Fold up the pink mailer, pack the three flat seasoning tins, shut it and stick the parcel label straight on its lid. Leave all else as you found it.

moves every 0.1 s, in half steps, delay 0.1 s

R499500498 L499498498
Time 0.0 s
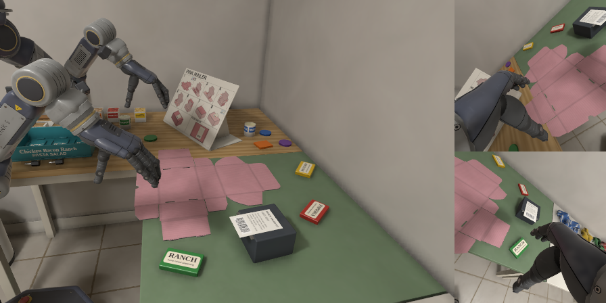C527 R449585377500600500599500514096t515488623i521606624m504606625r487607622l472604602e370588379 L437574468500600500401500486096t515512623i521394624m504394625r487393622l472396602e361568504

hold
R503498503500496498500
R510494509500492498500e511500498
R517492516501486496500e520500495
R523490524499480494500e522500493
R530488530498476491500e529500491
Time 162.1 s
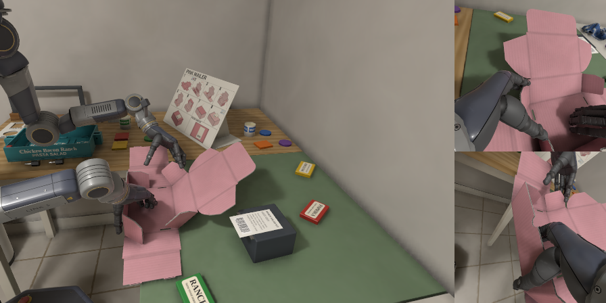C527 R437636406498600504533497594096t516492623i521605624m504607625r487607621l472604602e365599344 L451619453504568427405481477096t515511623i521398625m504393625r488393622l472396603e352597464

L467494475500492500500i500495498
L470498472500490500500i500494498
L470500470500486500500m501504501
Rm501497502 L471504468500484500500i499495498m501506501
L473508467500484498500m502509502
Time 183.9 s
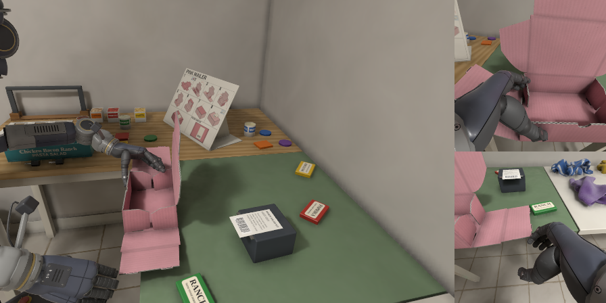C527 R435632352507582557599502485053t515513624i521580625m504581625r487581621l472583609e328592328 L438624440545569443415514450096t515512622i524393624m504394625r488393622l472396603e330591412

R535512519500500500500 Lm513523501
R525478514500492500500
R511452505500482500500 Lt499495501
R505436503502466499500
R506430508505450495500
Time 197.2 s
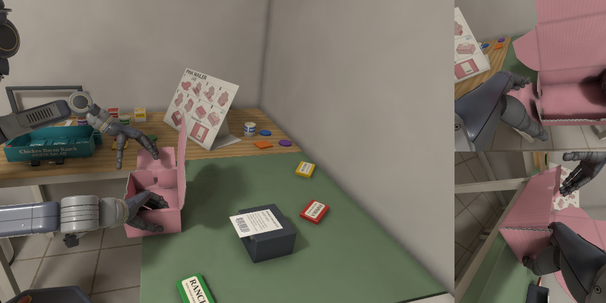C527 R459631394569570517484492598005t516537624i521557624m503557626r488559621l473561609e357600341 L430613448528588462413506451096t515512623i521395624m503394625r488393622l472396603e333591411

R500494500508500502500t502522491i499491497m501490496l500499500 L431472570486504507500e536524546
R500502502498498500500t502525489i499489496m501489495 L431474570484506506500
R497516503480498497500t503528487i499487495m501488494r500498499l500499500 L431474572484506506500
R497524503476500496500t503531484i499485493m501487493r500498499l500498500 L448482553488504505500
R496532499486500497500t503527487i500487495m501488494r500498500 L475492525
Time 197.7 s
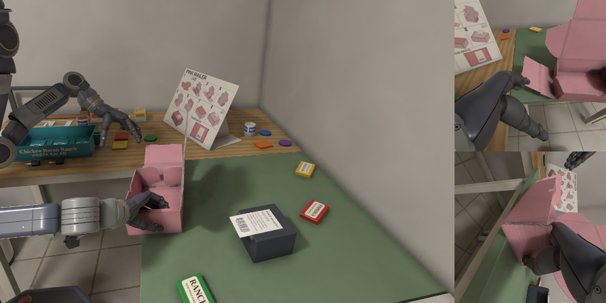C527 R459632394569571516483494598003t516538623i520557624m504557626r487558621l473560609e358600342 L412605466521584449411495455096t515512623i521395624m503394625r488393622l472396603e341597423

R497542497t504530484i500486493m501487493
R496550493t504530484m501488494r501497499l500498500
R496554493
hold
R496548493493498496500
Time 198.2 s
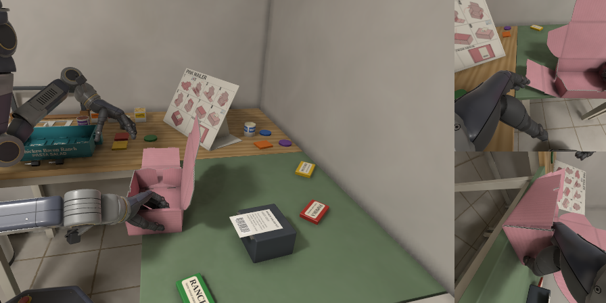C527 R459633395569571512485498599003t514538623i520556624m503556626r488557621l473558609e359600342 L408604469520583447411494455096t515512623i521395624m503394625r488393622l472396603e342598427

R496542493491498496500
R496534493489496493500
R496528493489496493500
R495526495491498496500i500485494l500498499
hold
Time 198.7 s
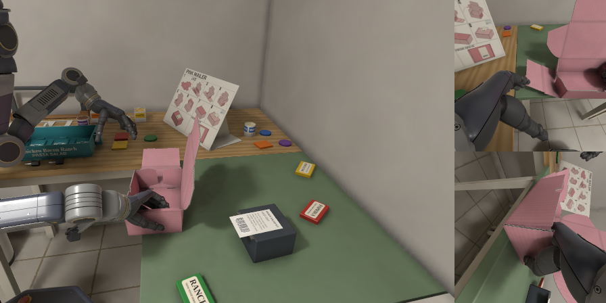C527 R459633395569571508484504599003t514539622i520557624m503557626r488557621l473557609e359600342 L408604469520583447411493455096t515512623i521395624m503394625r488393622l472396603e342598427

hold
R496526493497500497500
hold
hold
L504502499
hold
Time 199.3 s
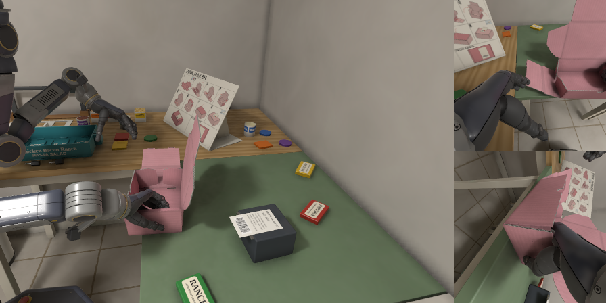C527 R460633395570571507484506598003t515539623i522557624m503557626r488557620l473556608e359600342 L408604469520583447411493455096t515512623i521395624m503394625r488393622l472396603e342598427

hold
Rt504528486i499486494m501489495
R496520493500500498500t502514495i499493498m501494498r500499500
R496516493504500499500t500499500i499500500m501500500r500501500
R496510493506498499500t500499500i500502500m500501500r500502500l500502500
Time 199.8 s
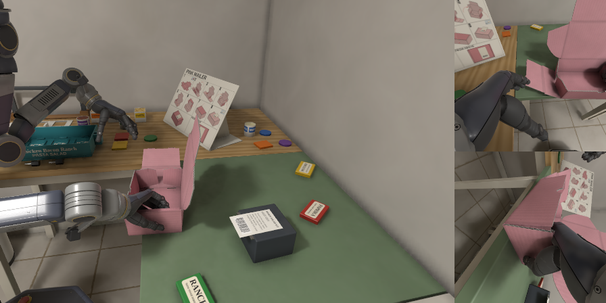C527 R459632395570571508484505599004t515538623i521558624m503557626r488557621l473556608e359600342 L409604470520583447411493455096t515512623i521395624m503394625r488393622l472396603e342598428

R496504493508498500500t500498500i501502500m500502500r500503500l500503500
R498498493509500498500r500502500
R498494493509500498500
R499494496m500500499
R498496500502500499500i500498499
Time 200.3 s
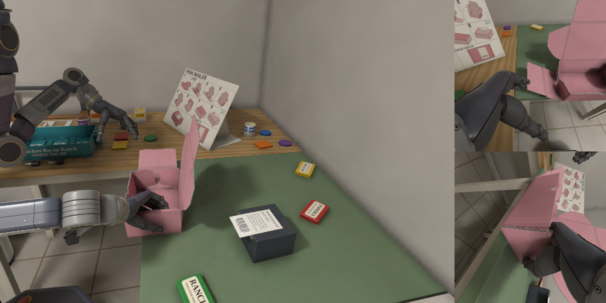C527 R459632394569571514483498599010t515535623i522560624m504559626r488560621l472559609e358600341 L409604469520583447411493455096t515512623i521395624m503394625r488393622l472396603e342598428

Ri500497500
Rt500501499
hold
R498500500
Rt501502499i499499499
R496500499
Ri499498499
Rt500497502i499503501r499500501l500503501
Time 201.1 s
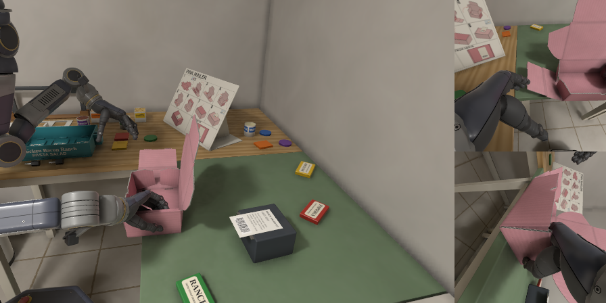C527 R459632394569571514483497599009t515535622i521558624m504559625r488560621l472559609e357600341 L409604469520583447411493455096t515512623i521395624m503394625r488393622l472396603e342598427

Rt500500501i500501501m501498500r499495501l500498501
Rt501505499i500498500m501500499r500498501l500499500
R500498500502500500500t502516495i500491497m500494498r500495500l500496500
R502498499506502499500t503527489i499486495m500491497r501495498
R502498499510504500500t504529486i499485493m500490496r501494497l500498499
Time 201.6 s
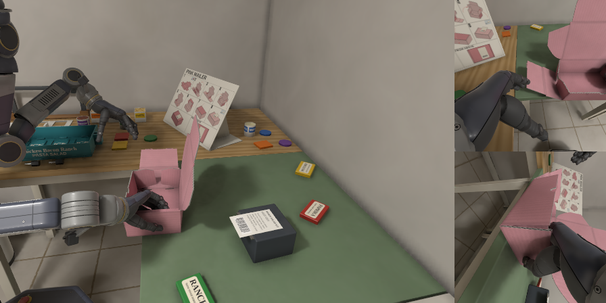C527 R459631394569571515483496599005t516537623i521556624m504557625r487557622l472558609e357600341 L409604469520583447411493455096t515512623i521395624m503394625r488393622l472396603e342598427

R500496500510504502500t503530486i499484494m501491496r501494497l501497499
R502496500510502502500t503530485i499484493m501490496r500496498
R502496500510502500500i499483493l500499500
R501504502499502498500i500482492
R500516502480502497500r501497499
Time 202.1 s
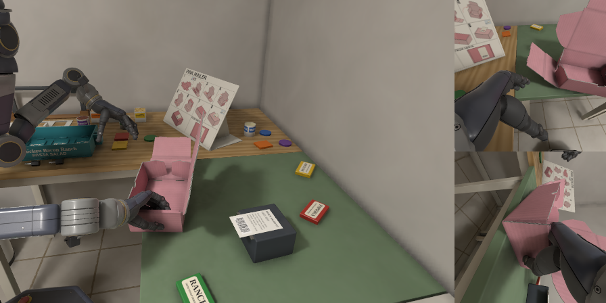C527 R460631394569570518486488598003t516538623i519557625m504556625r487555621l473555609e357600341 L409604469520583447411493455096t515512623i521395624m503394625r488393622l472396603e342598427

R497524503476500496500
R494534499486500499500
R495544495t503529485i497483492
R496554493
R496558491
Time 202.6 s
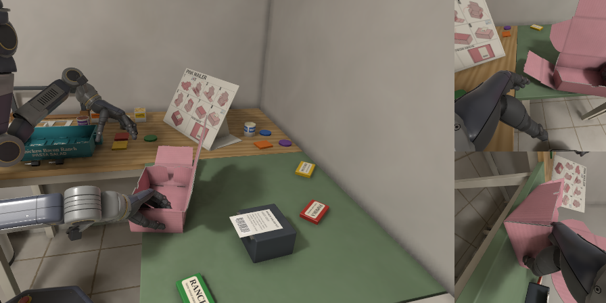C527 R460632395570571510488498599003t516538623i520556625m504555625r488555621l473555609e359600342 L408604469520583447411494455096t515512623i521395624m503394625r488393622l472396603e342598427

hold
R496552493493496496500
R498546493489496495500
R497540495487496495500
R498532493485496492500
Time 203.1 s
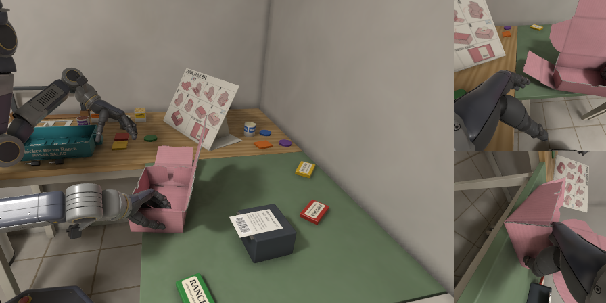C527 R460632395569572507488502599003t514538622i519557624m504556625r488555621l473555609e360600343 L408604470520583447411494455096t515512623i521395624m503394625r488393622l472396603e342598427

R498530493
R498530493493498494500
hold
hold
L548512497502512499500t500497501i500504501m501504500r500504500l500503502
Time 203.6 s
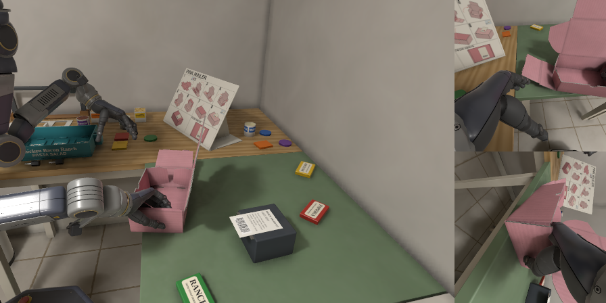C527 R460632395569572505487505599003t515539622i519557625m504556625r488555621l473555609e360600343 L409604469520583447411493455096t515512623i521395624m503394625r488393622l472396603e342598428

L594526496503522497500t500496501i500505501m501505500r500505500
L611532494503526497500t500496501i500506501m500505500r500504500l500503502
L609532494503526497500t500494501i500505500m500505500r499504500l501503502
L609532494505528495500i500502500m499500500r499505500l501504502
L609532492505526495500t500490502i500503501m500502500r500504500l500502501
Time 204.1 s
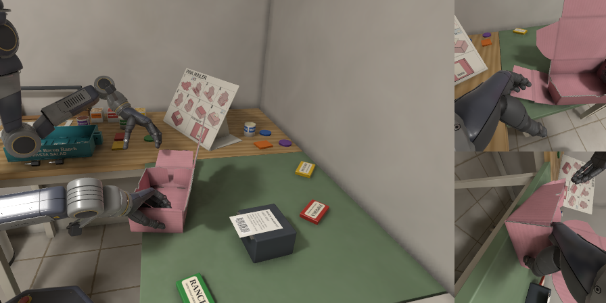C527 R460632395569572505487506599003t515539622i519557625m504556625r488555621l473555609e360600343 L432611469511583446403496475088t515505625i521403626m504401625r487400622l472401605e343600448

L606536489503524495500t500499500i500501500m500503500e546478598
L594540486503522495500t500492501i500505500
L565550477503514497500t500481501i499510501m500505500
L540556464t500503499i500498500m500501500
R496530491 L519544455m500499500
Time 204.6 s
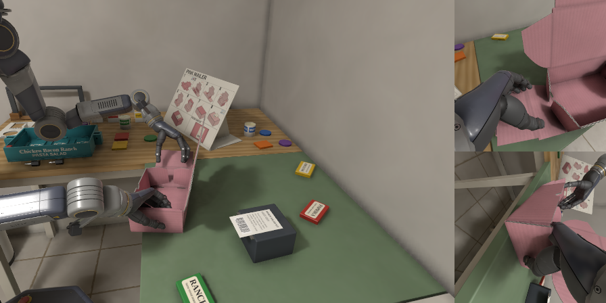C527 R460632395569572505487506599003t515538622i519557625m504556625r488555621l473555609e360600343 L455623465502585447400499495066t515489627i521411627m504405625r488403622l472402606e355595470

L508526452i500494499
L502514451i500498499
L500506451
L501502453
L502500457
